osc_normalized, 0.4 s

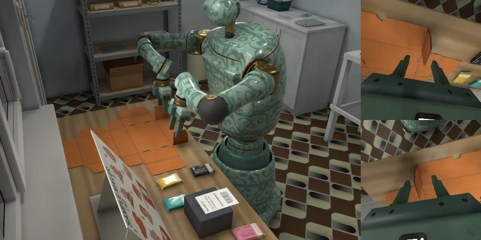R 389 -134 59, 3 2 -100, -1 100 2, 54. L 418 88 71, 26 0 -97, 0 100 0, 56. Base. Camera 855 1195 827, -33 -79 -51, -92 39 -1

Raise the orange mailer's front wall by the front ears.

[0.036, -0.023, 0.009, 0.000, 0.091, 0.001, 1.00, 0.000, 0.000, 0.000, 0.000, 0.000, 0.000, -0.01, 0.000, 0.000, 0.000]
